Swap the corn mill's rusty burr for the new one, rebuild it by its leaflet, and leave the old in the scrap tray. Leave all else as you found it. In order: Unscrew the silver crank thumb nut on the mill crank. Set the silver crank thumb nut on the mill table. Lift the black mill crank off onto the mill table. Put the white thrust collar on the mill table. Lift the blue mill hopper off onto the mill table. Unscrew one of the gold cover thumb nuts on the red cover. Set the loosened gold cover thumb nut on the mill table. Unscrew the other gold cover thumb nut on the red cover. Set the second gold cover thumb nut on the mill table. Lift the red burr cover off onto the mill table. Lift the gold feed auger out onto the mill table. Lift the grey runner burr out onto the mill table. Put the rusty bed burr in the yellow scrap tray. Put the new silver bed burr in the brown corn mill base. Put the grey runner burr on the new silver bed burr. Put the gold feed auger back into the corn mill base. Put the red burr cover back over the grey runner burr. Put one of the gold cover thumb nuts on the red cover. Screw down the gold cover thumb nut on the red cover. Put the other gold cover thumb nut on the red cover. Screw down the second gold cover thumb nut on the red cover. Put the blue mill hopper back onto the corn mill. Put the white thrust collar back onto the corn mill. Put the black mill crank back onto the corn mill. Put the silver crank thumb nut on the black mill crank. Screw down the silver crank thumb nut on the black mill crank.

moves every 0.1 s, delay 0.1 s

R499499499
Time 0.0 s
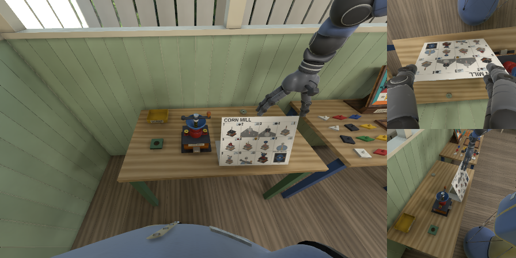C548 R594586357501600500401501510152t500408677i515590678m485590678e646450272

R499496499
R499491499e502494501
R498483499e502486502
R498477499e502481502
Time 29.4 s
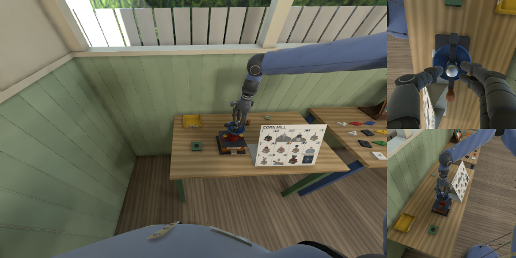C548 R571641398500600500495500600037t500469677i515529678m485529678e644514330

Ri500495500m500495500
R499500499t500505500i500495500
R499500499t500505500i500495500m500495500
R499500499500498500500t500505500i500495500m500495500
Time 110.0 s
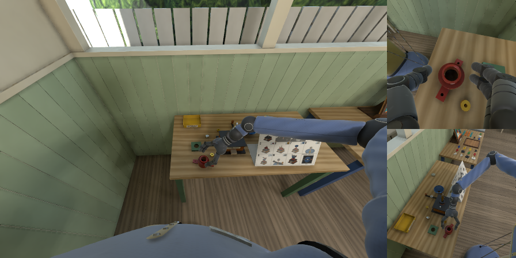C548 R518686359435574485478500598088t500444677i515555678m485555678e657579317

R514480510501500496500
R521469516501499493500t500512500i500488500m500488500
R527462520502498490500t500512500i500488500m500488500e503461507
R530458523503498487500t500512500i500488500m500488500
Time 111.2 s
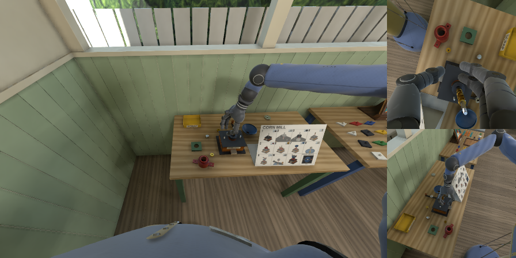C548 R553643384478597494472499596031t500473676i515527677m485527678e654535325

R535466525503499486500i500503501m500503501e488467505
R531483521502499489500e487469505
R523503517502499492500e484472507
R512523510e486485508
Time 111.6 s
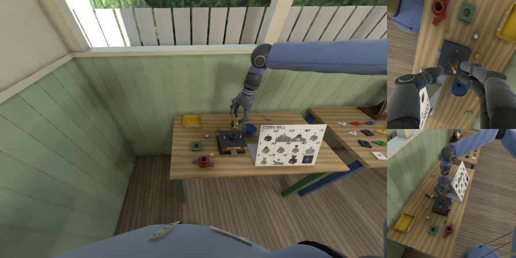C548 R568631395496600499470500595037t500470676i515529678m485529678e649520327

R503534503e491505509
R500533499501500499500
R500526498501500499500
R499513498
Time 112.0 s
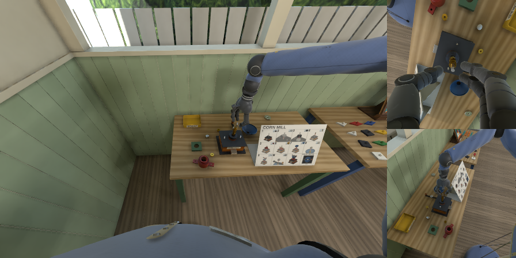C548 R572643398500600499470500595037t500469676i515530678m485529678e645518330

hold
R498498499
hold
R499500499t500504500i500496500m500496500
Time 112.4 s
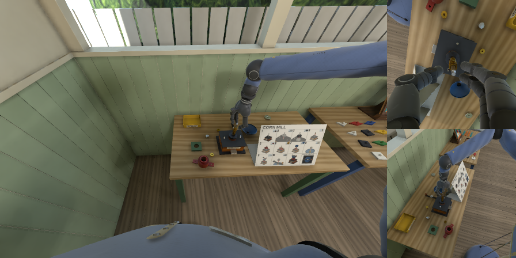C548 R572647398500600500470500595037t500469676i515530678m485529678e645521330

R499507499i500495500m500495500
R499516499t500505500i500495500m500495500
R499526498t500504500i500495500m500495500e497516506
R499531499t500504500i500495500m500495500e496518507
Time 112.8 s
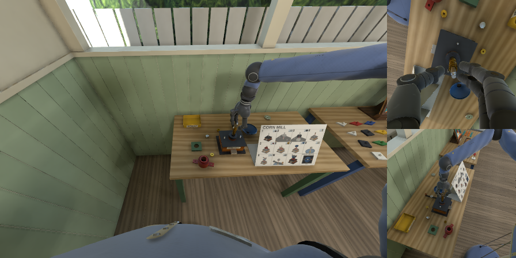C548 R572651398500600500470500595029t500473676i515525678m485525678e645523331

R499529499t500504500i500495500m500495500e497519506
R498524498t500504500i500495500m500495500e499519504
R499515498t500504500i500495500m500495500e500513502
R499508498t500504500i500495500m500495500e500508501
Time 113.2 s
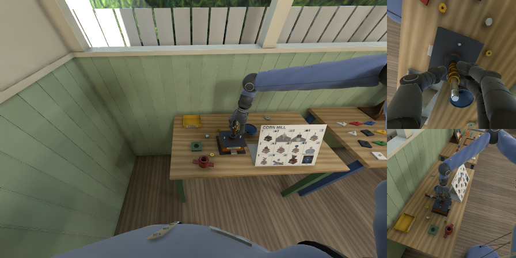C548 R572664398500600499470501595018t500478676i515520678m485519678e643530334

R498502499t500504500i500498500m500499500e501504500
R498500499t500504501i500501500m500501500e499502501
Rt500504500e499502501
R499499499500501500500t500502500i500501500
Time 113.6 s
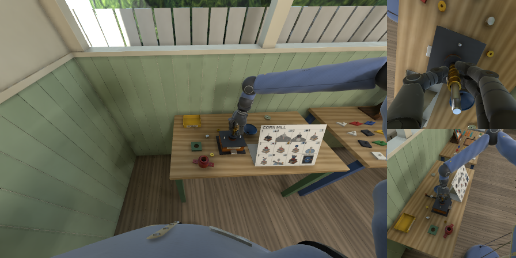C548 R572666398500600500470500595011t500483677i515517678m485517679e643531334

Rt500502499i500496499m500495499
Rt500504498i500494498m500493498
hold
Rt500506497i500495498
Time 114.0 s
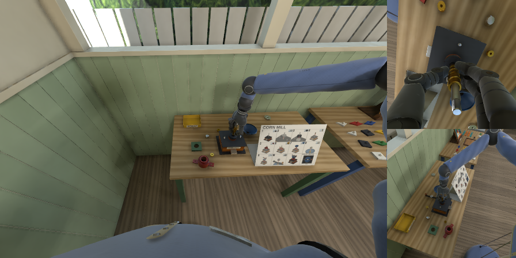C548 R572666398500600500470500596009t500485677i515516678m485516678e643532334

R499496499t500507497m500494498
R499485499i500495499
R499472499t500507497i500494498m500493497
R499460499t500508497m500492497e503479494
